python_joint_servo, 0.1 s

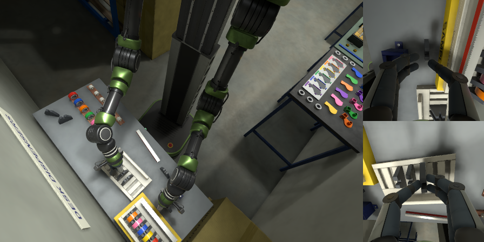R joints -19 26 59 39 -60 107, 632 37 945, 12 5 -99, -22 -97 -7, 7, tips 0 -12 145, 12 13 147, -12 13 146. L joints 12 16 75 15 -52 143, 631 330 940, 4 15 -99, 95 -30 -1, 17, tips 0 18 145, 12 -17 147, -12 -17 147. Torso joints 806. Base. Camera 740 271 1916, -45 -10 -89, -51 84 17
right.servo_j([-0.336, 0.458, 1.030, 0.684, -1.053, 1.876])
right.gripper.move(0.007)
right.move_thumb(0.000, -0.012, 0.145)
right.move_index(0.012, 0.013, 0.147)
right.move_middle(-0.012, 0.013, 0.146)
left.servo_j([0.202, 0.277, 1.301, 0.266, -0.915, 2.489])
left.gripper.move(0.017)
left.move_thumb(0.000, 0.018, 0.145)
left.move_index(0.012, -0.017, 0.147)
left.move_middle(-0.012, -0.017, 0.147)
torso.move(0.806)
base.move(0.000, 0.000, 0.000)

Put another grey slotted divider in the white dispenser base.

right.servo_j([-0.344, 0.476, 0.974, 0.706, -1.040, 1.827])
right.gripper.move(0.000)
right.move_thumb(0.000, -0.004, 0.142)
right.move_index(0.012, 0.006, 0.144)
right.move_middle(-0.012, 0.007, 0.144)
left.servo_j([0.199, 0.307, 1.222, 0.195, -0.834, 2.601])
left.move_index(0.012, -0.016, 0.147)
left.move_middle(-0.012, -0.016, 0.147)
